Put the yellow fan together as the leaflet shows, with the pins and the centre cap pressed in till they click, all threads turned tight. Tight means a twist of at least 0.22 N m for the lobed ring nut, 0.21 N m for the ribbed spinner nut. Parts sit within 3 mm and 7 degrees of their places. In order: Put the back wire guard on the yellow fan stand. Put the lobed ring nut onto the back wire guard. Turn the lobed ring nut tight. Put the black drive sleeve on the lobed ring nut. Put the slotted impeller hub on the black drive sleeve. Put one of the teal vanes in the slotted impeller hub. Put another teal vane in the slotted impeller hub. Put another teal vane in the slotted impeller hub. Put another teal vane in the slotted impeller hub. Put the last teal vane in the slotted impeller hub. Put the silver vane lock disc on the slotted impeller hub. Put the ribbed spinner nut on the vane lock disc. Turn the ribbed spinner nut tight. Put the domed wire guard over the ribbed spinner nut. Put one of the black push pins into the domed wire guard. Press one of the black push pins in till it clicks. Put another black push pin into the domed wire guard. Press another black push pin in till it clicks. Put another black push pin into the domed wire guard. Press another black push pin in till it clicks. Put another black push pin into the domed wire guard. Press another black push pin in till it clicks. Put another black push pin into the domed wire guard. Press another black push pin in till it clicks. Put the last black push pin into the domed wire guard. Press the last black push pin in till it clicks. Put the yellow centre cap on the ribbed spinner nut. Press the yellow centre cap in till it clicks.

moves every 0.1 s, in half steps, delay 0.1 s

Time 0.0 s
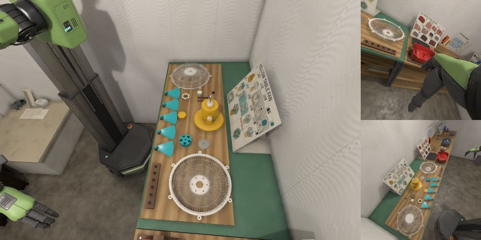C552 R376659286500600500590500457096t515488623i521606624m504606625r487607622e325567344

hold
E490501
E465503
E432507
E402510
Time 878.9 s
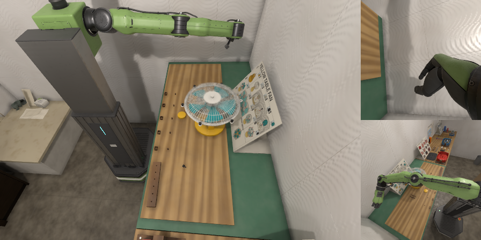C552 R565655524543575550440483578012t515528624i516565626m506544574r490541566e493606470

B536500500
B527500500
B517500500
B508500500
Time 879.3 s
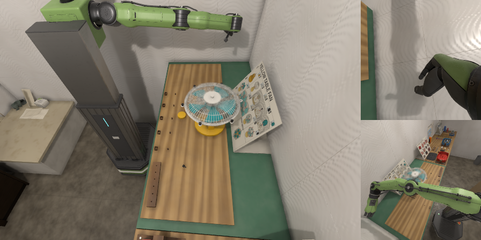C552 R566655541543575550440483578012t515528624i516565626m506544574r490541566e494606486

B502500497
B499500490
B499500480
B500500472
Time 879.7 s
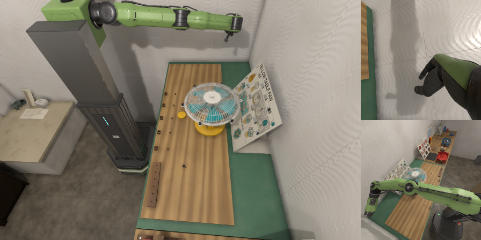C552 R566655540544575550441483579012t515528624i516565626m506544574r490541566e494606487

R500500498 B500500464
B500500457
R500498496500502500500 B500500450
B500500443
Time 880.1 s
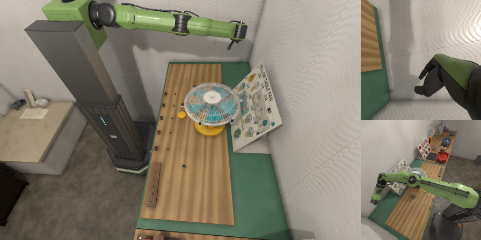C552 R573655515550575544451483585012t515528624i516565626m506544574r490541566e494606474

B500500437
R498500498 B500500432
B500500427
B500500423
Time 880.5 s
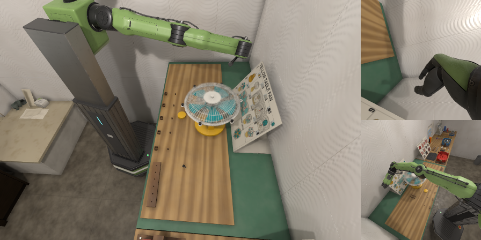C552 R577655475557575534468482593012t515528624i516565626m506544574r490541566e492606450

R498498499 B500500420
B500500418
B500500416
B500500415
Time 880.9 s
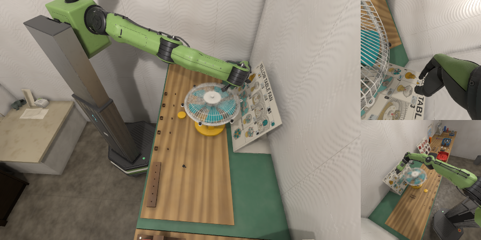C552 R572655431563575521488482598012t515528624i516565626m506544574r490541566e483606421

B500500416
B500500416
B500500418
B500500421
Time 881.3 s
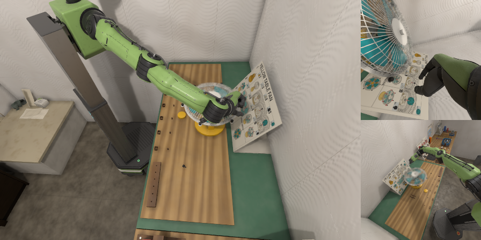C552 R552655375566575503516482597012t515528624i516565626m506544574r490541566e466606394

B500500425
B500500429
B500500434
B500500440
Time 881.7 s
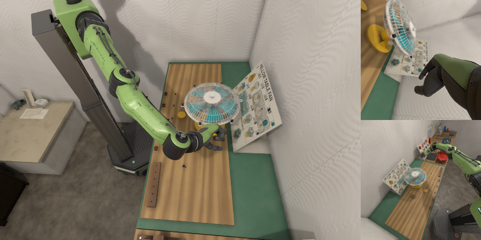C552 R525655336565575488537482591012t515528624i516565626m506544574r490541566e445606373

R501500503 B500500446
B500500453
B500500460
R501498503 B500500468
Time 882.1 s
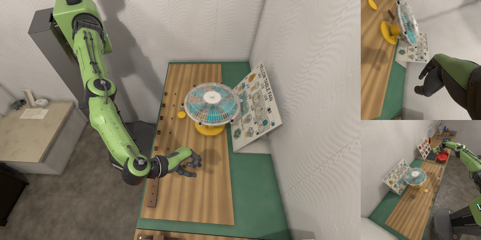C552 R502655314563575478551482584012t515528624i516565626m506544574r490541566e427606362

R503498503 B500500476
B500500484
R503500503 B500500492
R503500503
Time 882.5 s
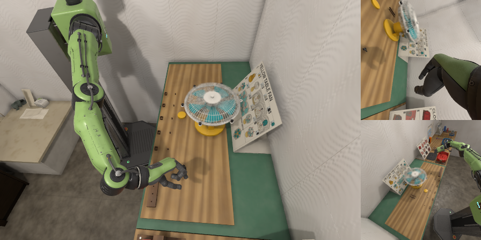C552 R491655305561575474556482581012t515528624i516565626m506544574r490541566e418606357

hold
hold
hold
R500500500500500500500
E512501
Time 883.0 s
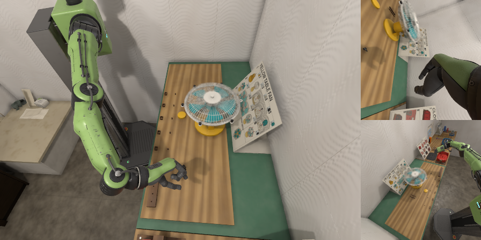C552 R491655305561575474556482581012t515528624i516565626m506544574r490541566e418606357

E538505
E572510
E601515
E617517
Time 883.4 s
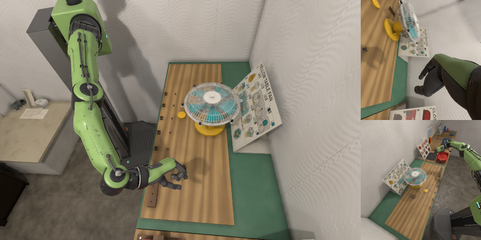C552 R492655305561575474556482581012t515528624i516565626m506544574r490541566e418606357

E614516
E593513
E558508
hold
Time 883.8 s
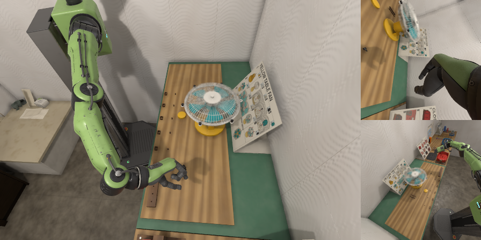C552 R492655305561575474556482581012t515528624i516565626m506544574r490541566e418606357

hold
hold
hold
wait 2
R503522510498500501500
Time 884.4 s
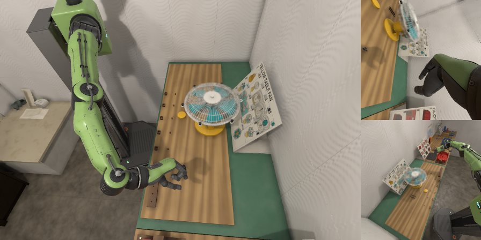C552 R492655305561575474556482581012t515528624i516565626m506544574r490541566e418606357

R508546519497498504500
R511568528496498505500
R513580536496498505500
R511582544496496505500
